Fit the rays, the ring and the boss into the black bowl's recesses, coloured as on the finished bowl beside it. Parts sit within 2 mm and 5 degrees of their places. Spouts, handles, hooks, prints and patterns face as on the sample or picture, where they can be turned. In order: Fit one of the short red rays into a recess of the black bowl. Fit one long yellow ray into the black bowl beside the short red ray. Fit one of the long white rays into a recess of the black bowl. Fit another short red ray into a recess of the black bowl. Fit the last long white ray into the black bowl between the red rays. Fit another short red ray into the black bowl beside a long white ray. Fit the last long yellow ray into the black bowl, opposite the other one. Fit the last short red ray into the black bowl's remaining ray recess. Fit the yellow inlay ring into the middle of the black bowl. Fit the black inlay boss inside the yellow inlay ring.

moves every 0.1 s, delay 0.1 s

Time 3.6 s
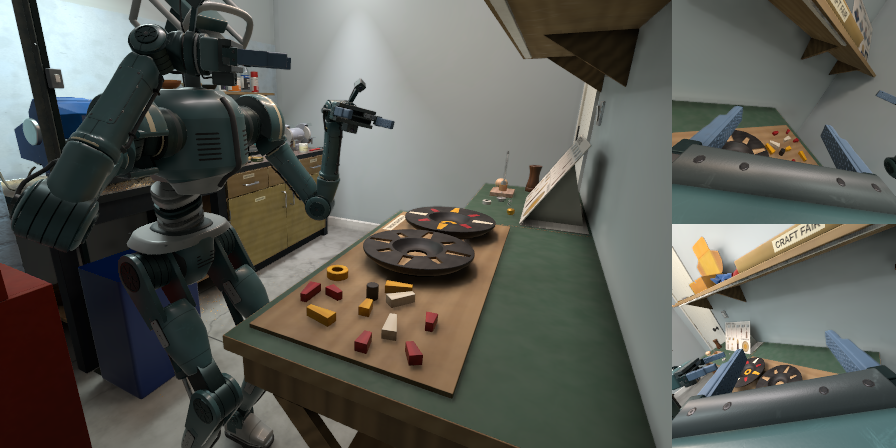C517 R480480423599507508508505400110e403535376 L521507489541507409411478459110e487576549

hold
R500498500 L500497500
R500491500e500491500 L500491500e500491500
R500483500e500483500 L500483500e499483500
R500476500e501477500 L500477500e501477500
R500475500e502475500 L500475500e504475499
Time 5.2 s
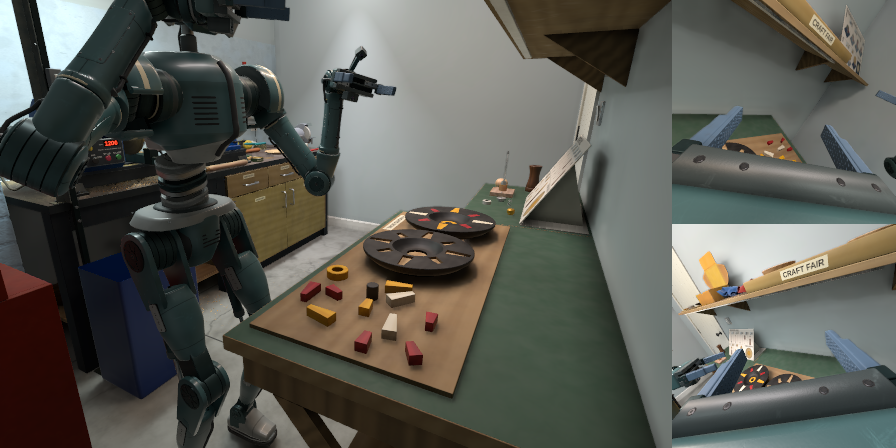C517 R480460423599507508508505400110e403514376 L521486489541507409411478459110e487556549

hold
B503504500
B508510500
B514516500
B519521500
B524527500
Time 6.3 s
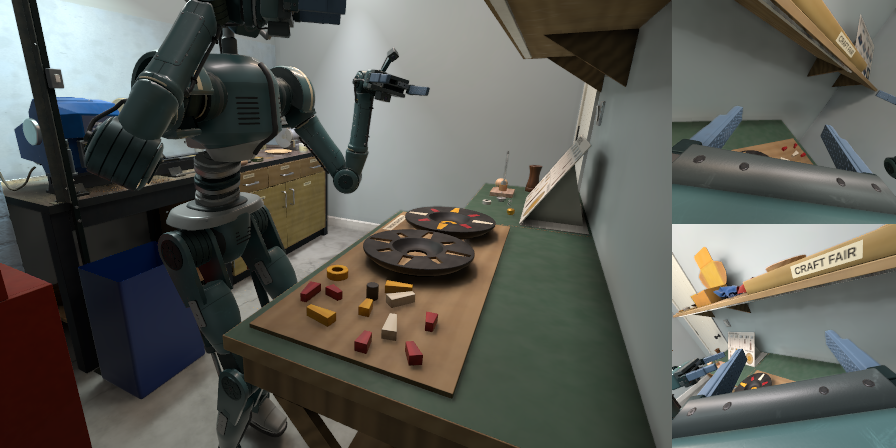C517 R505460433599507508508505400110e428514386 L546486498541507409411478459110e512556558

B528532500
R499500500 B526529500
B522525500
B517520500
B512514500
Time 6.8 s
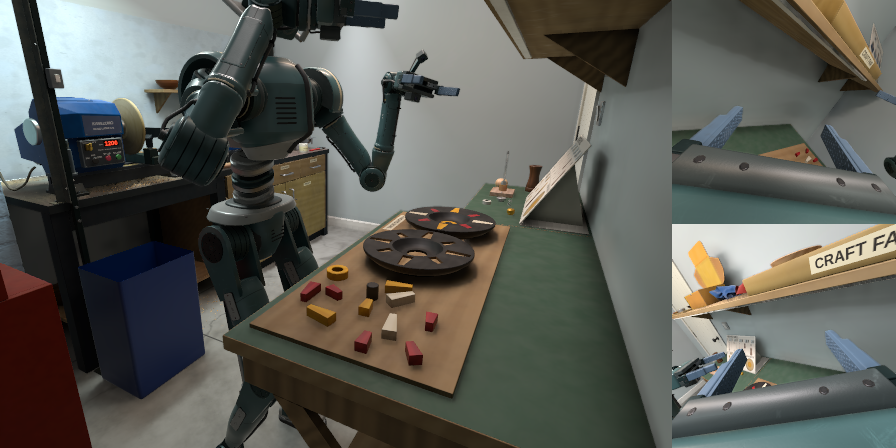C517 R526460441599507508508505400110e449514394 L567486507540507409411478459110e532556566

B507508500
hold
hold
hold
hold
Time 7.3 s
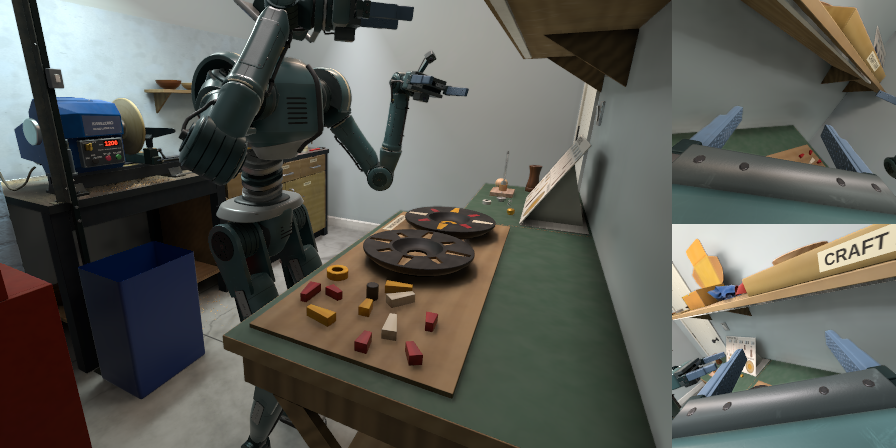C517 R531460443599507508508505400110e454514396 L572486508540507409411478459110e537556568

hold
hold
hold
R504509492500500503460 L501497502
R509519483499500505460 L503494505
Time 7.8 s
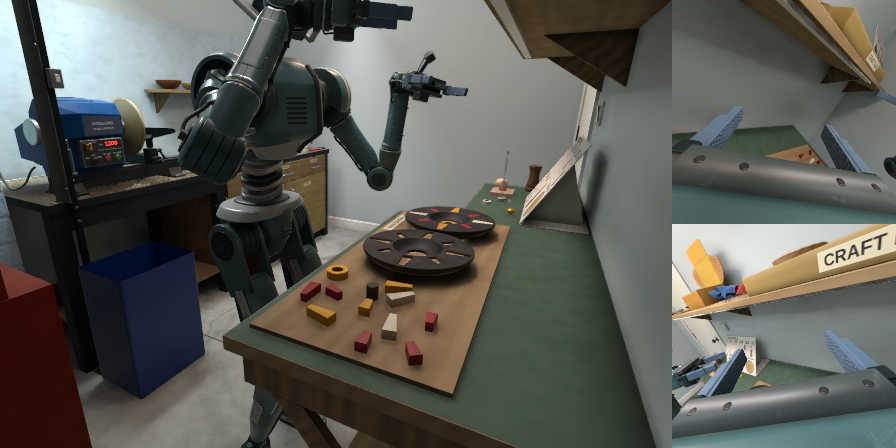C517 R531460443599507508508505400110e453514396 L572486508540507409411478459110e537556568

R512531475499499508460 L505491508
R511542471499499511460 L505490509
R506550473498499512460 L504491508
R501554476498500512463 L502494505
R501553474498500512500 L501497502
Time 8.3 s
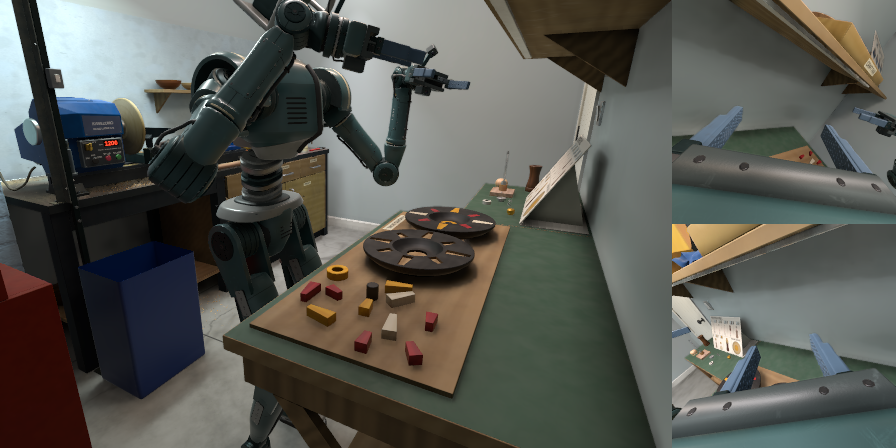C517 R536481430596525509509504400065e441522397 L574482513541507409411478459110e542552570

R503550469498500512500
R504549466498499513500
R504549466499499513500
R503549466499500513500
R502549465498500513500
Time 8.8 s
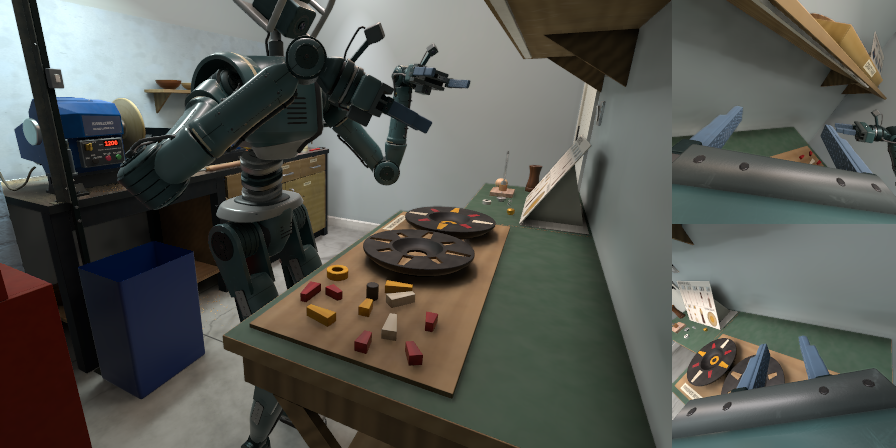C517 R538508413588547510509503400042e428525399 L574481513541507409411479459110e543551570

R501549465498500513500
R499548465498500513500
R497548466498500513500
R496548466498499513500
R495549467498499514500
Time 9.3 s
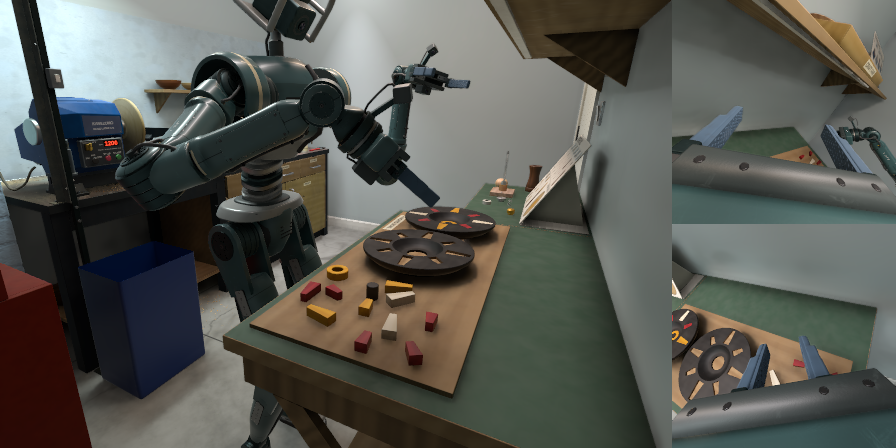C517 R538535395574566508510502400042e427526399 L574481513541507409411478459110e543551570

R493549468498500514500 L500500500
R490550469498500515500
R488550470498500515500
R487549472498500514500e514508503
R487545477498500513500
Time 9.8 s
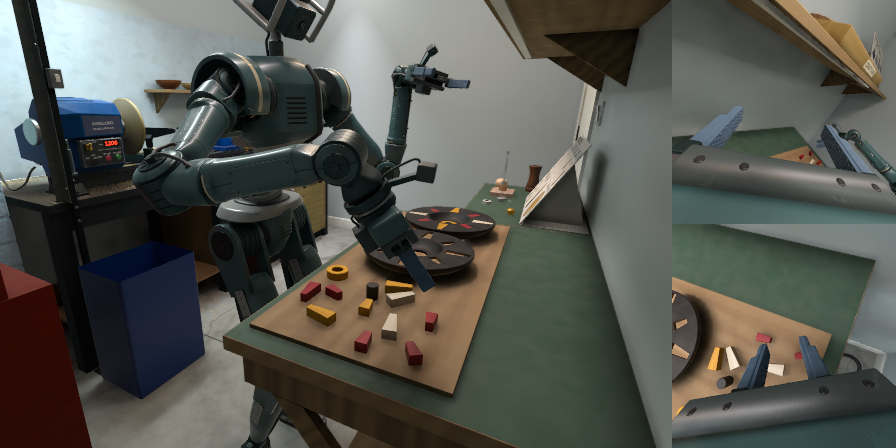C517 R534561378554584507511501401042e433528400 L574481513541507409411478459110e543551570

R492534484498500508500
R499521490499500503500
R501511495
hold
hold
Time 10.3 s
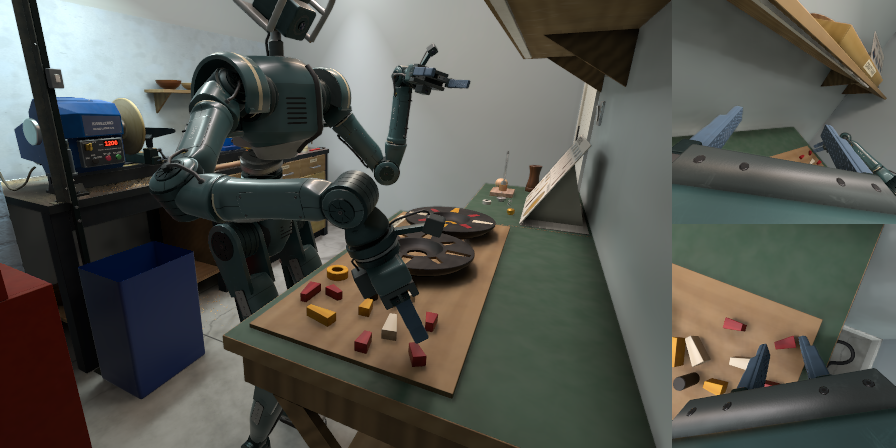C517 R532575371546589506512500401042e439531401 L574481513541507409411478459110e543551570

hold
hold
R505493498
R511490496500501500500
R521499492500502499500
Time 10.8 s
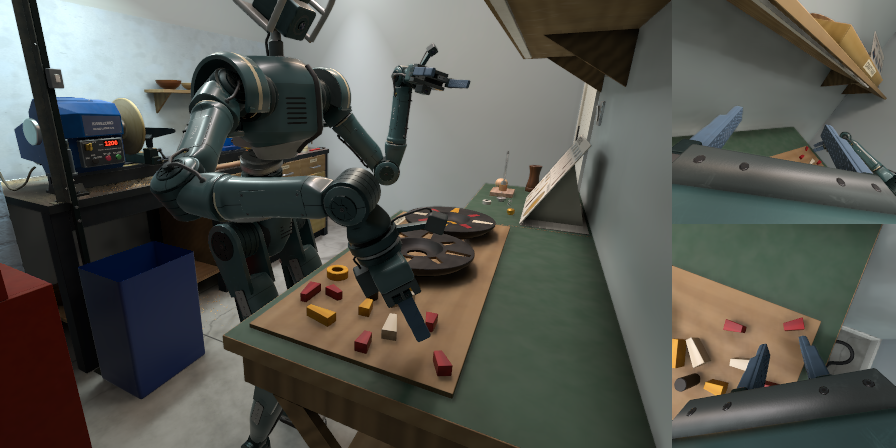C517 R533573371546589505511500401042e439530401 L574481513541507409411479459110e543551570

R526513489501503499500
R520518491
R509514496 L500500500
R502508499
hold
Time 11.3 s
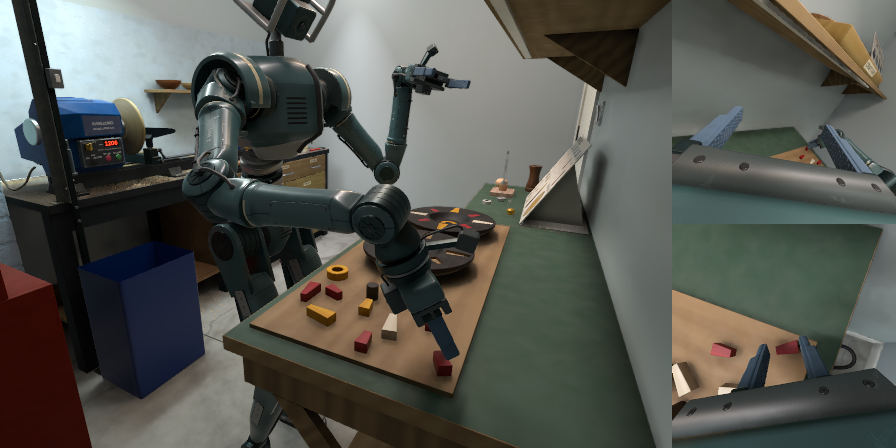C517 R542578367547588505509501400042e451531403 L574481513541507409411478459110e543551570

R500501500500501500500
hold
hold
R500506500
R500511499
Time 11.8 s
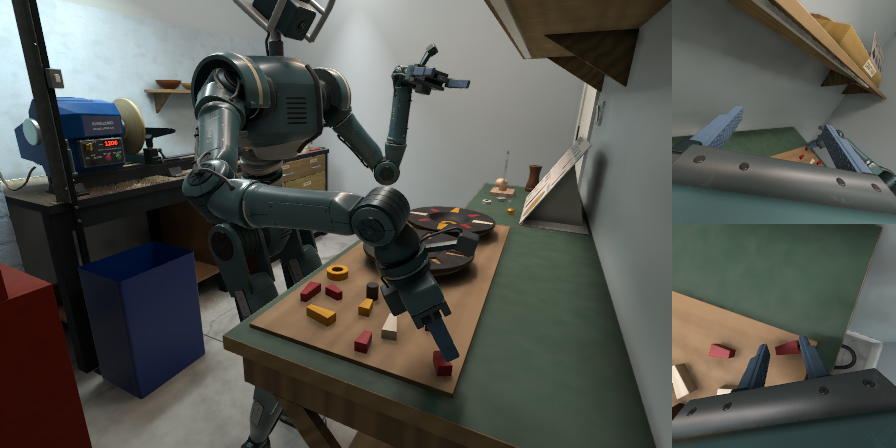C517 R542579367547588504508501400042e451532403 L574481513541507409411479459110e542551570

R501513500
R501511500
R500508500
R499504500
R500501500
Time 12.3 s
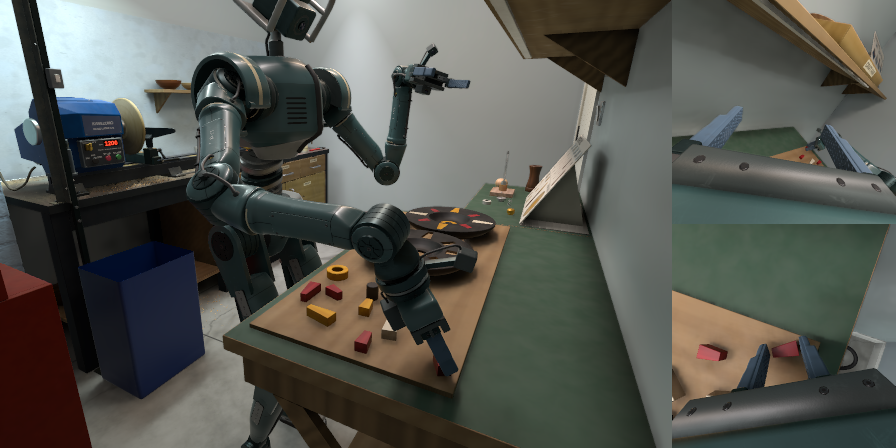C517 R542584367547588505508501400042e452533404 L574481513541507409411478459110e542551570

hold
R500500500500500500460
R500500500500500500460
R500500500500500500462
hold
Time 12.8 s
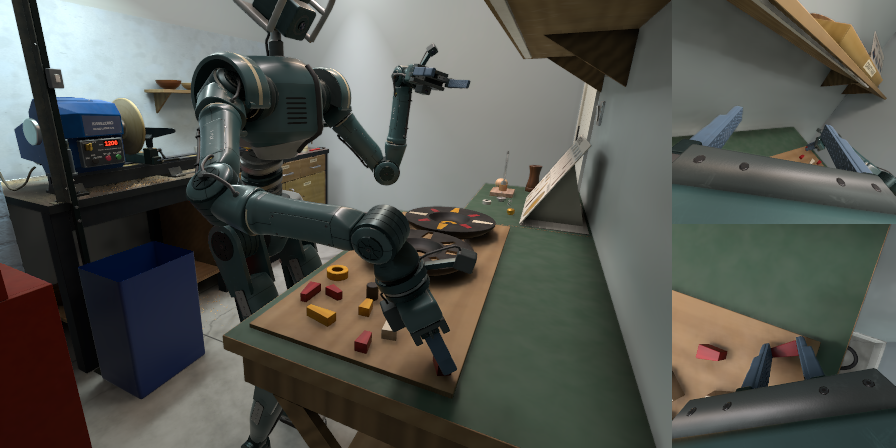C517 R542585367547588505508501400034e452533404 L574481513541507409411478459110e542551570

R500499500
R500493500
R501486502500501500500
R504481512500505500500
R508479524500510500500
R511482537500514500500e491508504
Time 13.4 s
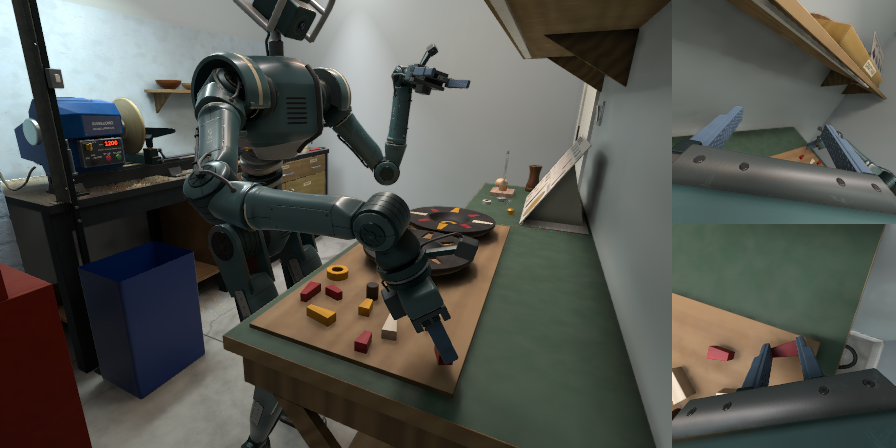C517 R543580369547588503505501400034e450532403 L574481513541507409411479459110e542551570

R513487545500517500500
R515491549500518500500
R515492549500518500500
R515494550501518500500
R515494550501518500500
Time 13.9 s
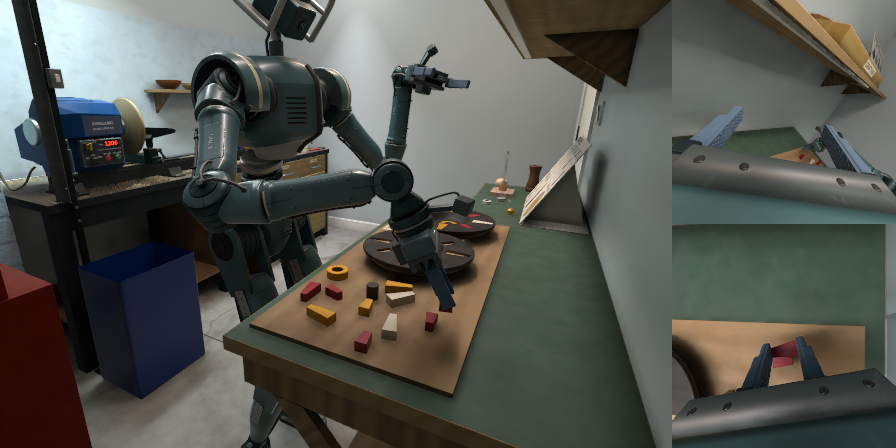C517 R549572392545588488475500403034e450537406 L574481513541507409411478459110e542551570

R515495549500518500500
R515495549500519500500
R515496549500519500500e533505518
R515496549500518500500e536494512
R515496548501518500500e538487510
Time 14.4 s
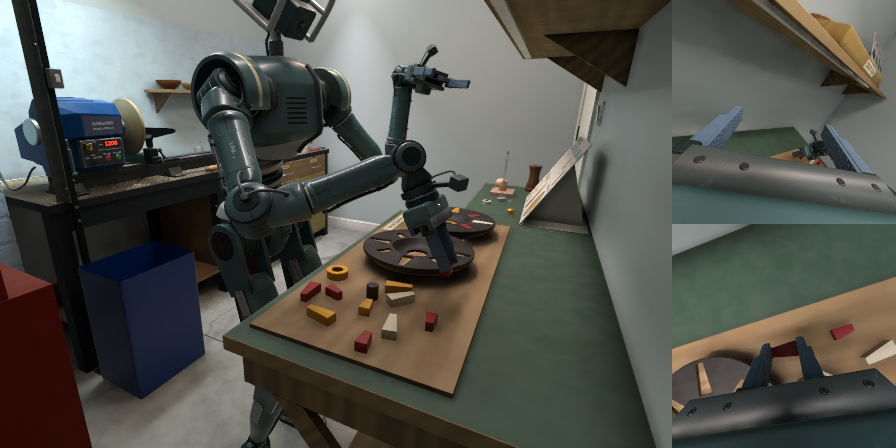C517 R556569419539588474443500418034e465543416 L574481513541507409411478459110e542551570

R514497548501518500500e541484513
R514498549501519500500e542482517
R514498549501519500500e543481522
R515498549500519500500e543479528
R515500549500518500500e542478532
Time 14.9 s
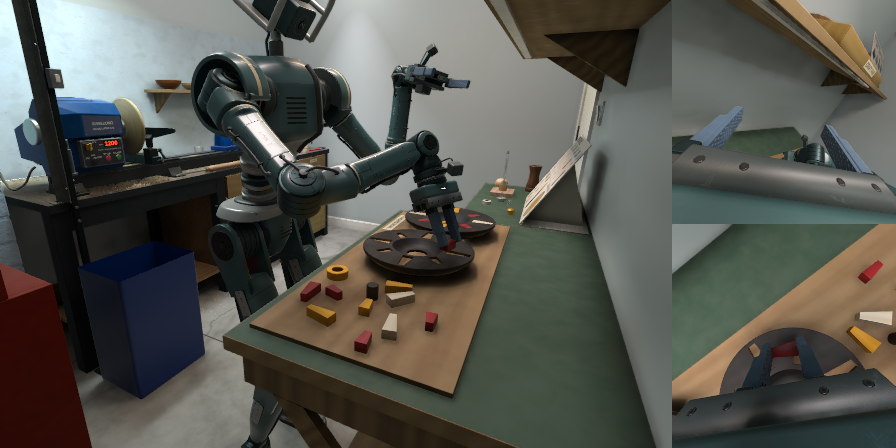C517 R563567445527589462419500441034e487535424 L574481513541507409411479459110e542551570

R514503547501517500500e538477534
R512506542501516500500e531479534
R509508529501512499500e520484525
R505510516500507499500e511490515
R502507505e504496505
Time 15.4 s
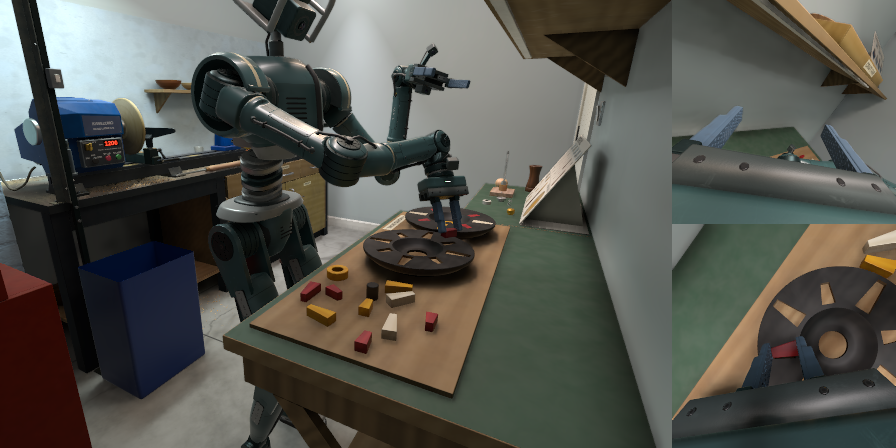C517 R570569468515588456406500467034e504524442 L574481513541507409411478459110e543551570

R500503501e501499501
hold
hold
R500504499501500500500
R500508499e500499498
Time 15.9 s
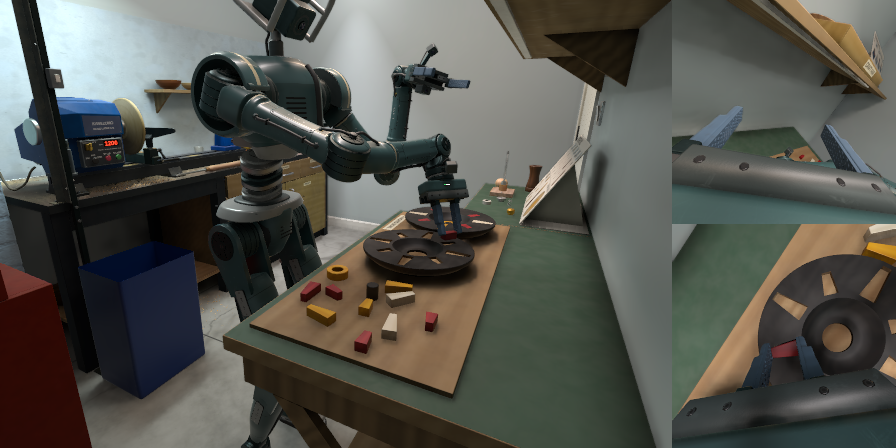C517 R570571469514588455405500469034e505523443 L574481513541507409411479459110e542551570

R500509499e501497498
R500507499e501497499
R500509500e501495499
R500513500e502495500
R500512500e501498500
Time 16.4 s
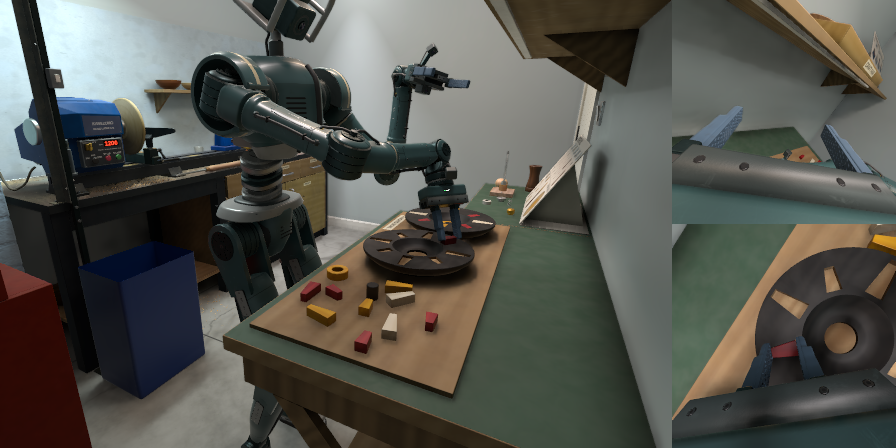C517 R570575469515588456405500469034e506521442 L574481513541507409411479459110e542551570

hold
R499507500
R499503500
hold
hold
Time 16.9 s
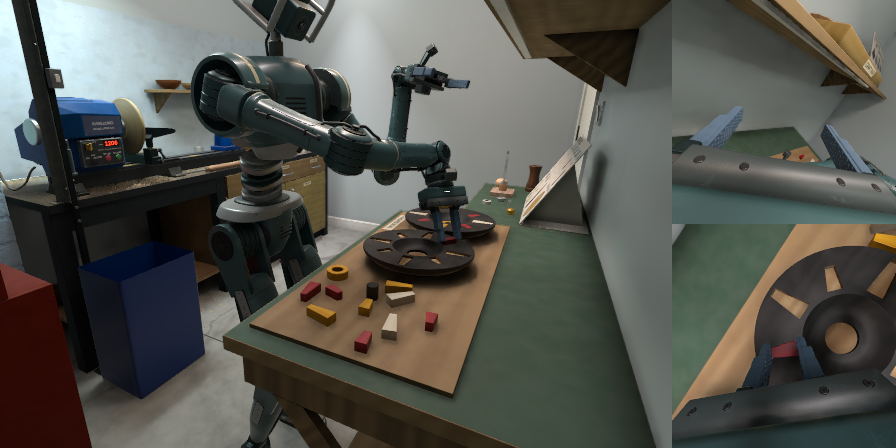C517 R570576469514588455405500469034e506519442 L574481513541507409411478459110e543551570

hold
hold
R500500500500500500500
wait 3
R500500500500500500510
R500500500500500500507
hold
hold
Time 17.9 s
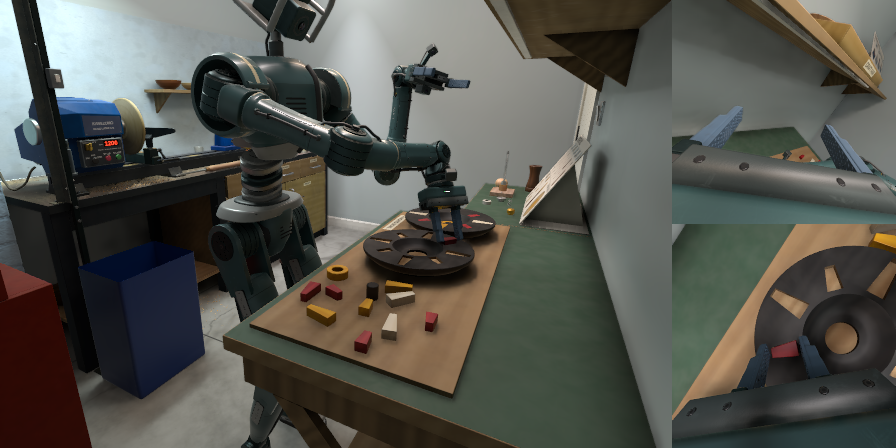C517 R570576469514588455405500469043e506519442 L574481513541507409411479459110e543551570

hold
R500495500
R499488500501500500500
R494480494501503500500
R488475486501507500500e497487483
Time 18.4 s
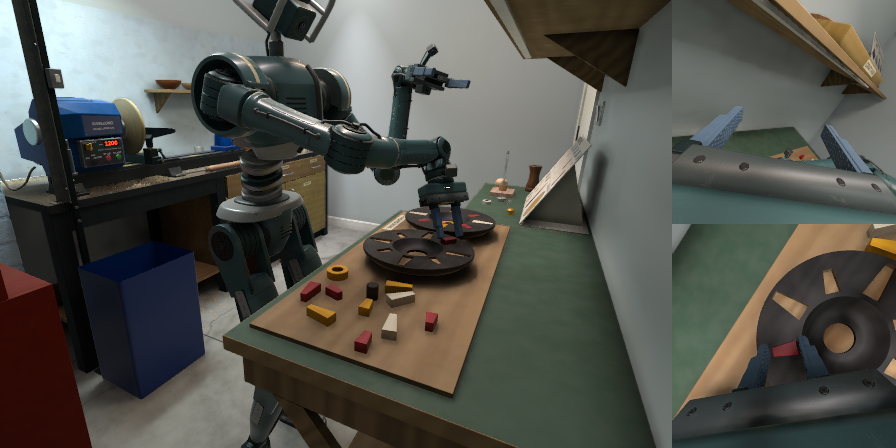C517 R570572469514589456405500470041e507518441 L574481513541507409411478459110e543551570

R481480476501510500500e492484473
R472491467501512501520e486482465
R467501461501513501500e479489462
R466505460502513500500
R467509461502513501500
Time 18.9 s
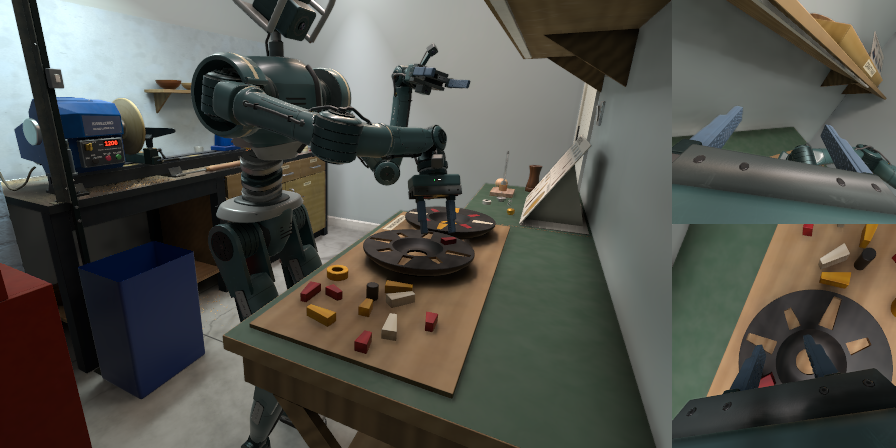C517 R557566453505589456401501489058e501511426 L574481513540507409411478459110e543551570

R467510462501513501500
R467512462501513501500
R468512462501513500500
R470514464501513500500
R473516468501512500500
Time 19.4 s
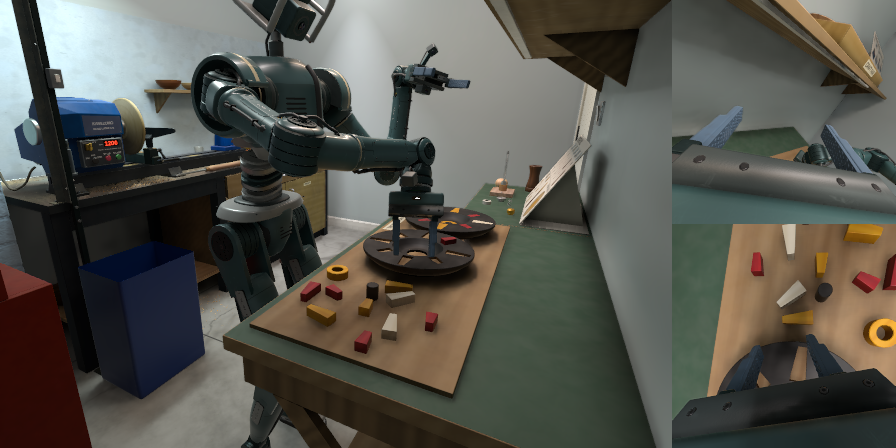C517 R540572432495591458401500513061e484514410 L574481513540507409411479459110e543551570

R480515477500508500500
R489513487500505500500
R496508495
hold
R500500500
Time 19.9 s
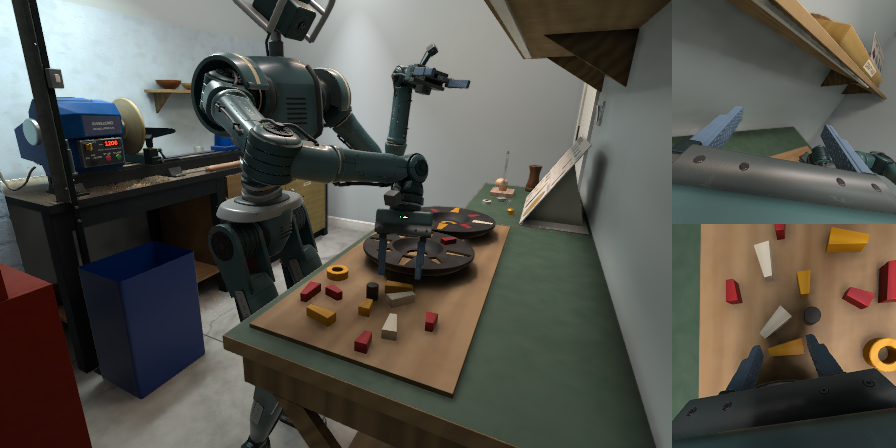C517 R533579423490591460403500525061e475517404 L574481513541507409411478459110e543551570

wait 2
R500505500
R500510500500501500500
R500513501
R500512501
R500509500
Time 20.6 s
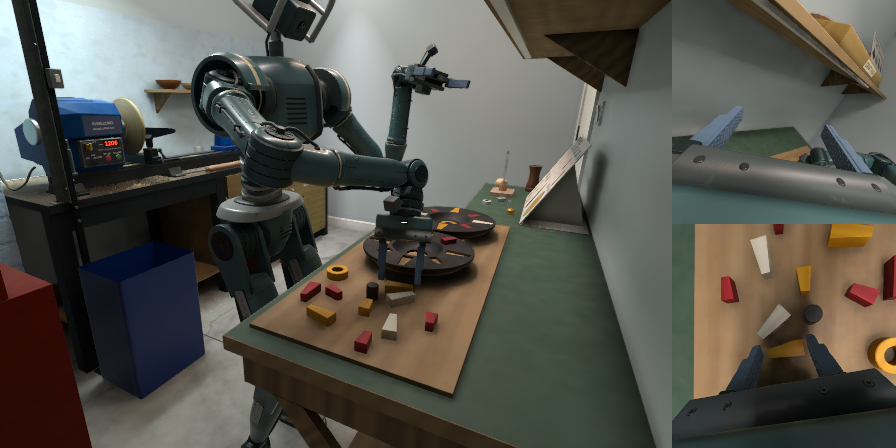C517 R533582423490591460403500525061e475518405 L574481513541507409411478459110e543551570

R500505500
R500502500
hold
R500500500500500500460
R500500500500500500460
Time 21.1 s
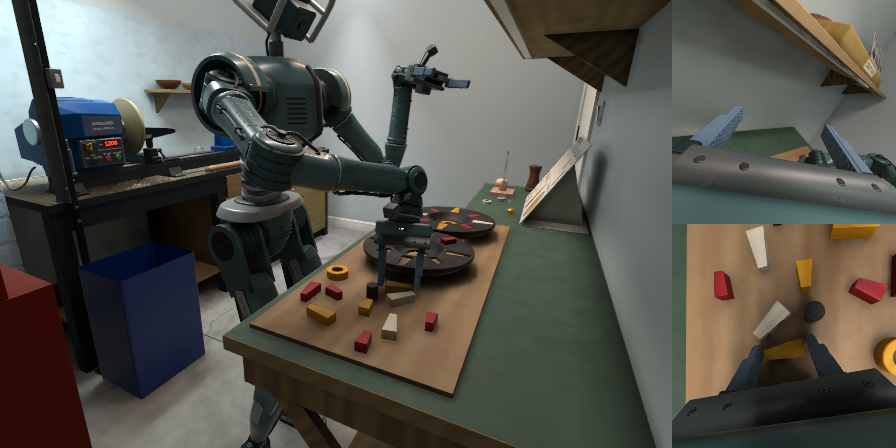C517 R533585423490591460403500525061e475519406 L574481513541507409411479459110e543551570

R500500500500500500460
R500500500500500500490
R500499500500500500490
R500494500500500500490
R501487501
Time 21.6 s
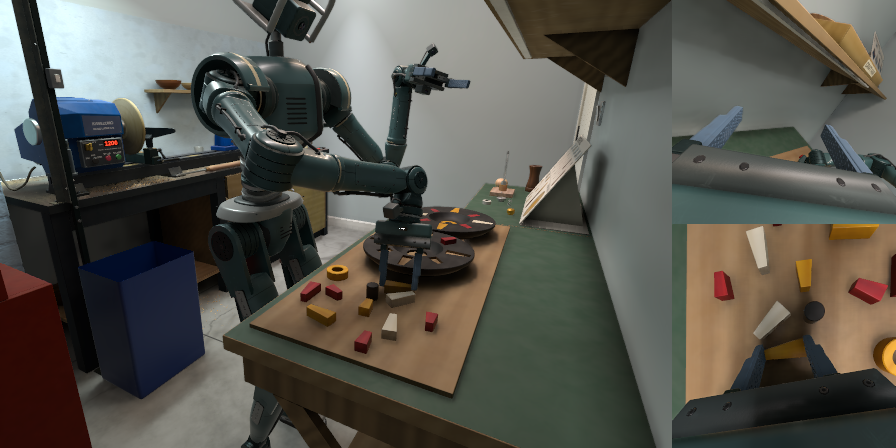C517 R533584423490591460403500525053e475519406 L574481513541507409411478459110e543551570

R502479503500496500500
R503472506500490500500
R507472514500486501500e506484498
R511475521500483501500
R514480527500482500500
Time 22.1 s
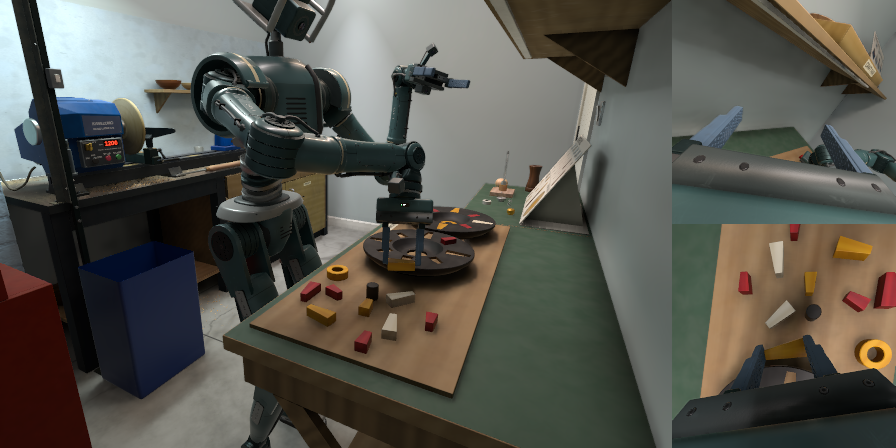C517 R535572427496591459400500510053e476514404 L574481513541507409411479459110e543551570

R515484530500482500500
R515488532500482500500
R516490532500482500500
R517492533500482500500
R517493533500482500500
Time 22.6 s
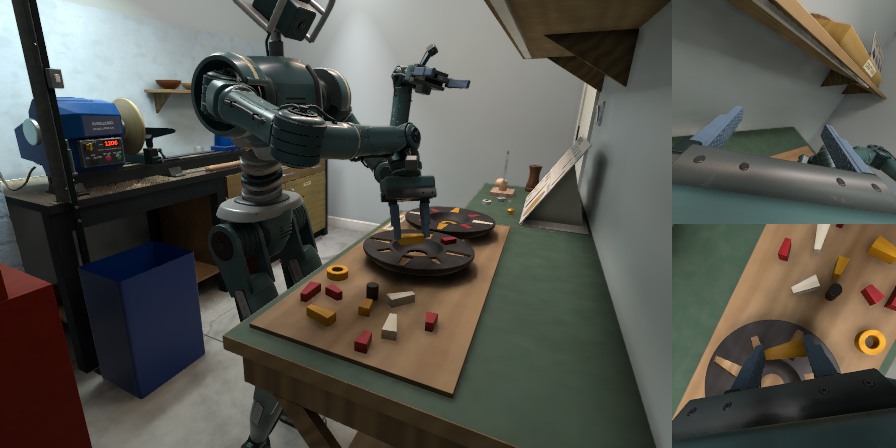C517 R542564444510591459403500476053e485510409 L574481513541507409411478459110e543551570

R516494533500481500500
R516495533501481500500
R516497533501482499500
R517498532500482499500
R517499532500482500500
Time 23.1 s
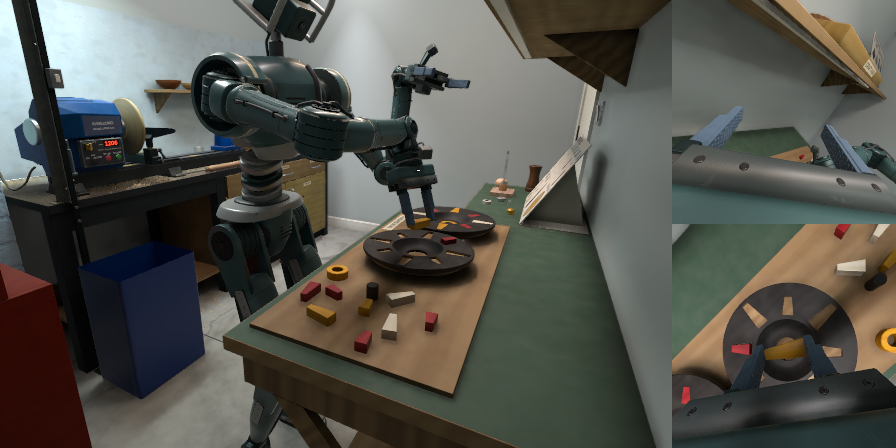C517 R551562462523591465417500444053e494509417 L574481513541507409411478459110e543551570

R517500533500482500500e516495518
R516504533500482500500
R515508532500482500500
R513515527500482499500
R511520521500483499500
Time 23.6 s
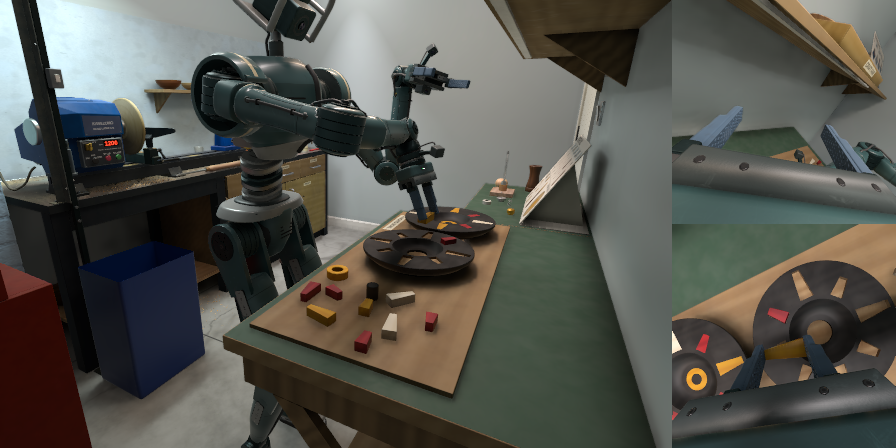C517 R559564479533591474440499420053e502508427 L574481513541507409411479459110e543551570

R506521512501487500500
R503517505501492500500
R500510501
R500503500
R500500500500500500500
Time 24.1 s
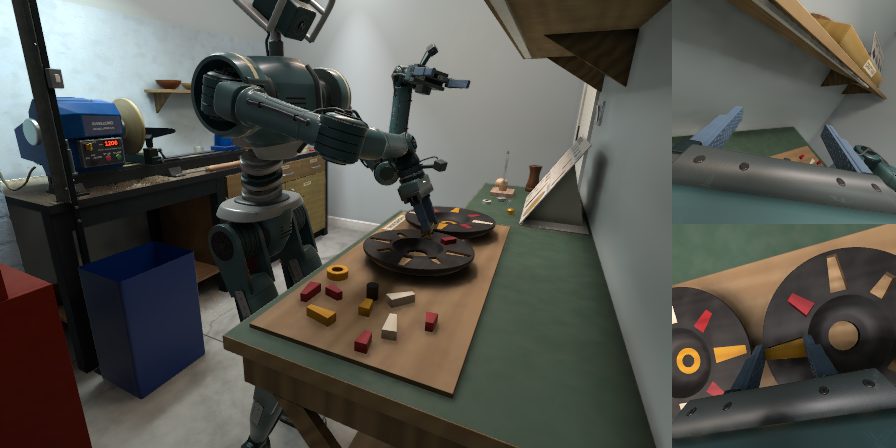C517 R561572484537591481454500411053e503512430 L574481513541507409411479459110e543551570

R500500500
hold
R500502500
R500505499
R500507499
R500507499
R500509500
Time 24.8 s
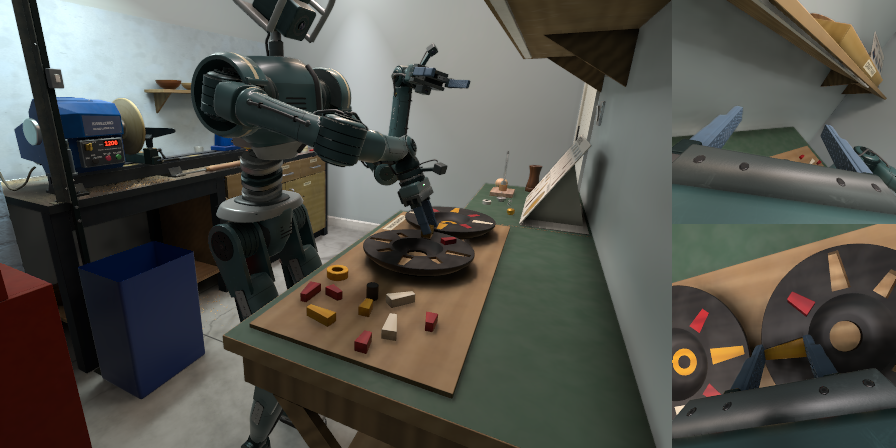C517 R561575484537591481454500411053e502513430 L574481513541507409411478459110e543551570

R500513500
R499514500500500501500
hold
R499507500
R499503500
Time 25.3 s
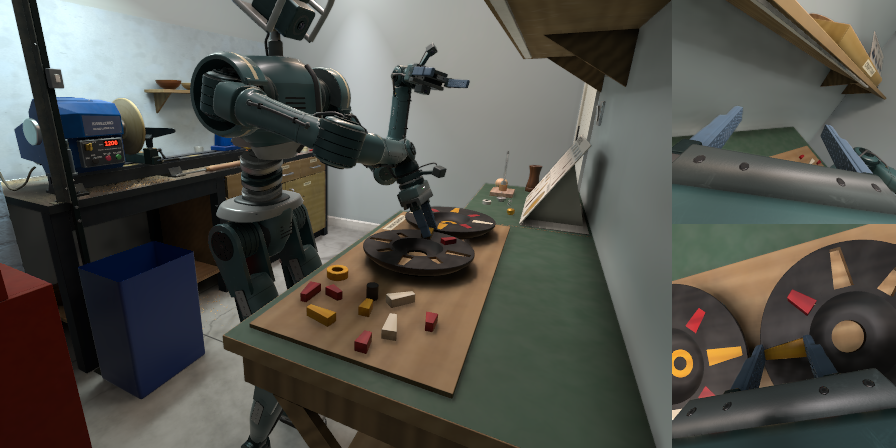C517 R561576484538590480454500411053e502514430 L574481513541507409411479459110e542551570

hold
R499502500
hold
hold
R500500500500500500500
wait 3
R500500500500500500510
R500500500500500500507
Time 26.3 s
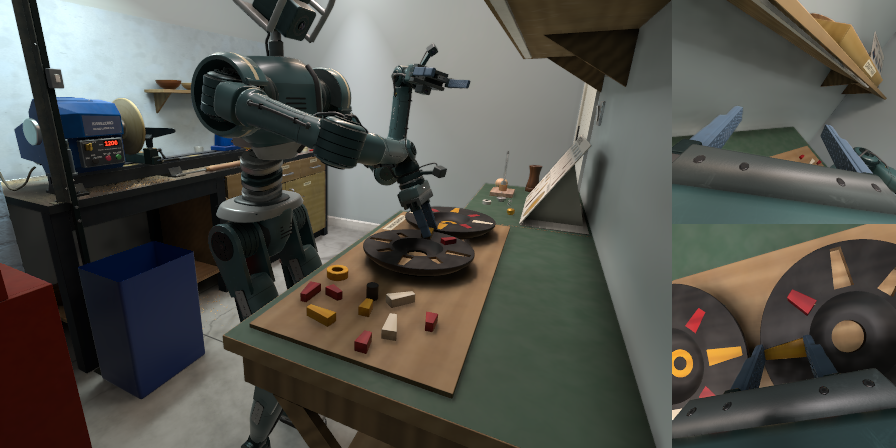C517 R561576484538591481454500411053e502514430 L574481513541507409411478459110e543551570

hold
hold
R500498500
R500493500500500501500
R499484498
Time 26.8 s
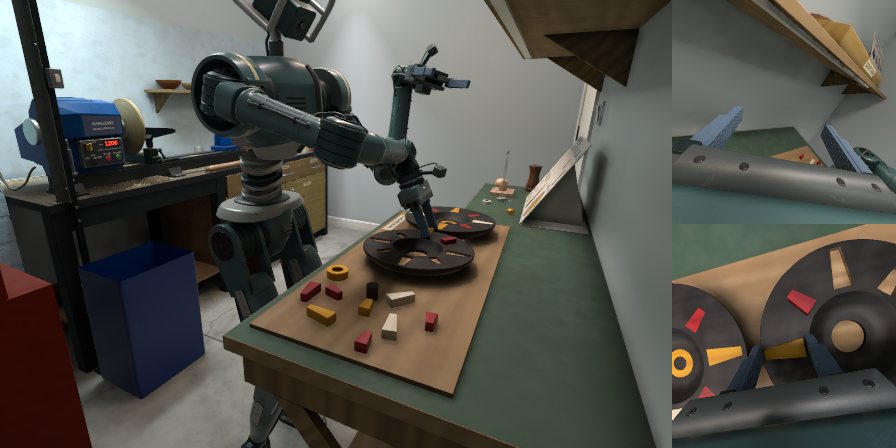C517 R561576484538591481454500411060e502514430 L574481513541507409411479459110e543551570

R497473493500499501500
R494466484500498500500
R488470469500497500500
R483481456500497500500
R480493449500496501500
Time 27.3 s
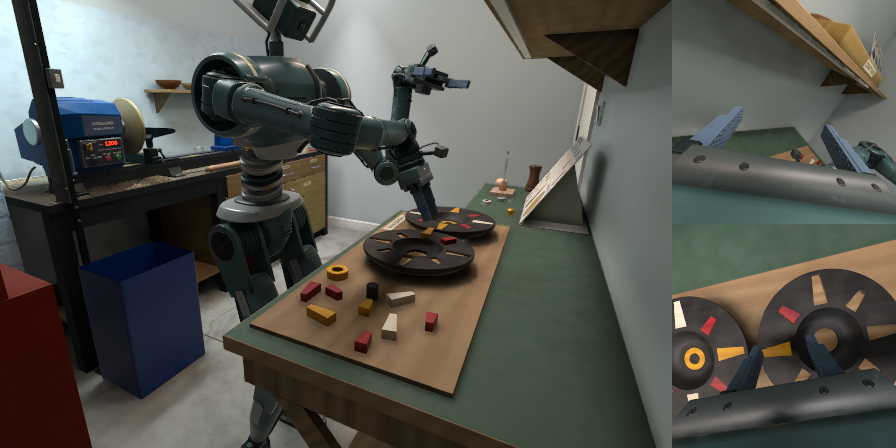C517 R559563477537591482457500410060e499507422 L574481513541507409411478459110e543551570

R479499447500496501500
R479504447500497500500
R479506448501497500500e453496470
R479508448500497501500e453494474
R480509448500497501500e453496479
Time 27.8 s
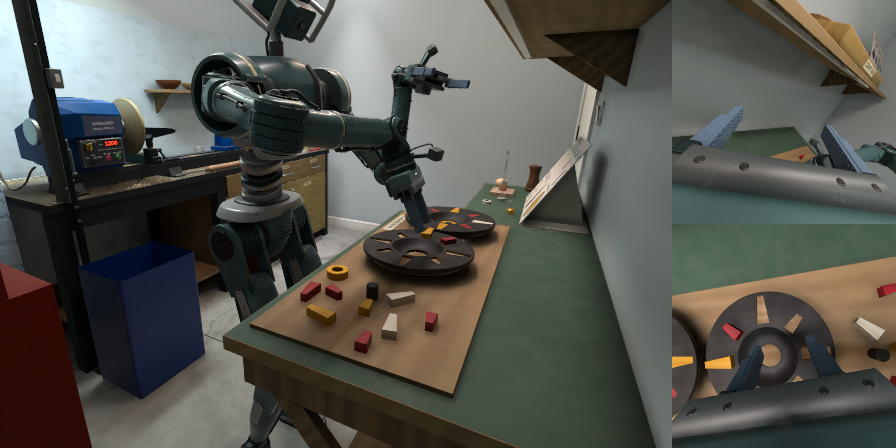C517 R548562449538591485463500407060e476504402 L574481513540507409411478459110e543551570

R479511448500496500500e452497483
R479511447500497500500
R479511448500497500500
R480512448500497500500
R479514448500497501500
